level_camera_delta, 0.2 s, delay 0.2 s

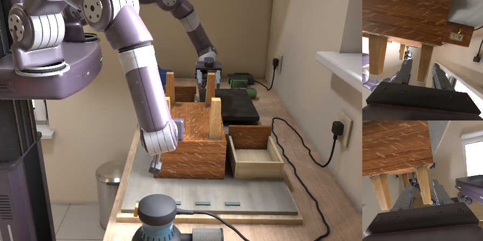R -37 384 879, 2 29 96, -100 0 2, 52. L 100 379 1214, -3 27 -96, 100 1 -3, 52. Base. Camera 589, 0 39 92, 100 -1 0

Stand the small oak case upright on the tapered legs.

R498503534500502500500 L505513467 B500500500
